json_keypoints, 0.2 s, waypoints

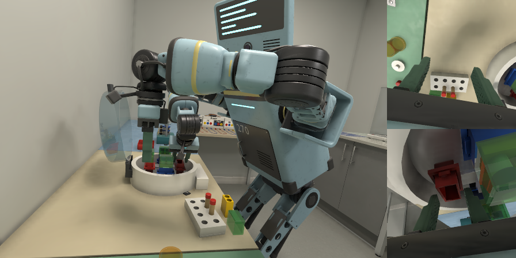R 401 -44 95, -9 -57 -81, 99 -16 0, 41. L 574 232 211, -1 1 -100, -16 -99 0, 68. Base. Camera 640 729 366, -34 -93 -17, -94 33 10
{"right": {"points": [412.5, 25.1, 192.2, 371.0, -39.0, 94.7, 431.6, -48.7, 94.6]}, "left": {"points": [575.9, 231.1, 330.6, 567.5, 188.3, 210.5, 581.3, 275.2, 210.8]}, "base": [0.0, 0.0, 0.000]}

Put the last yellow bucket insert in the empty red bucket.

{"right": {"points": [413.3, 23.4, 232.4, 371.6, -40.8, 135.1, 432.2, -50.6, 134.9]}, "left": {"points": [531.4, 229.5, 311.6, 524.0, 186.5, 191.5, 537.8, 273.3, 191.7]}, "base": [-0.1, 0.4, 0.000]}
